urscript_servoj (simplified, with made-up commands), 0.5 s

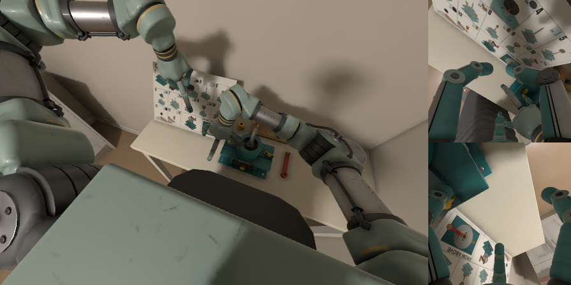R joints 65 -1 -77 92 -143 112 108, 382 140 117, -15 21 -97, -54 80 25, 128, tips 0 -76 146, 61 35 147, -61 35 147. L joints 118 60 -109 123 -124 98 13, 470 303 300, 32 6 -95, 90 -35 28, 78, tips 0 19 146, 17 -10 147, -90 -52 134. Torso joints 480. Base. Camera 90 26 641, 49 20 -85, 37 -93 0
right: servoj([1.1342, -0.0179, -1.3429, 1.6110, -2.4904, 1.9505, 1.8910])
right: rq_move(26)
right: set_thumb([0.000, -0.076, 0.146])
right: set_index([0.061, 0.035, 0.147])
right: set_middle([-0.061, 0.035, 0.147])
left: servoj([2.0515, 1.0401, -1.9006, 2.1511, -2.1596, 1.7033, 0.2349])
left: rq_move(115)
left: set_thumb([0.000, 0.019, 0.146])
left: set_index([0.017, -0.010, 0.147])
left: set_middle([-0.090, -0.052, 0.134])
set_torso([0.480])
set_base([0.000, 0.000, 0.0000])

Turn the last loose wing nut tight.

right: servoj([1.1363, -0.0653, -1.3431, 1.5527, -2.4884, 1.9315, 1.8760])
right: rq_move(49)
right: set_thumb([0.000, -0.060, 0.148])
left: servoj([2.0497, 1.0431, -1.9015, 2.1469, -2.1588, 1.7003, 0.2296])
left: rq_move(114)
set_base([0.000, 0.000, 0.0003])
